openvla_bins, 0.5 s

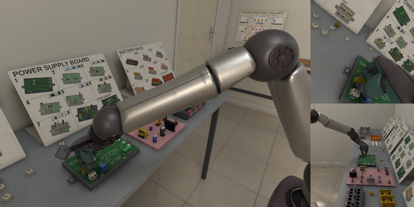R -208 193 567, -5 88 46, -77 -33 55, 1, tips 16 36 124, 17 58 125, 6 45 62, -10 43 56, -22 42 51. Base. Camera 1251, 2 -89 -45

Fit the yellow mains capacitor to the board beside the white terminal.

143 82 169 128 126 127 18 127 125 128 127 132 128 128 128 129 128 128 128 128 127 129 128 128 128
